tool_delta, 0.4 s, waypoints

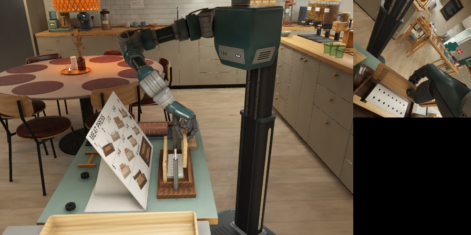R 19 480 974, 0 99 -13, 100 0 1, 7, tips 15 35 124, 24 57 125, 7 57 126, -10 43 56, -22 42 51. Base. Camera 622, -1 38 92, 100 2 0

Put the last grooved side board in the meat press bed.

R500500506500500500493t501513495i499494498m499493497r500500500l501499500 B500500500
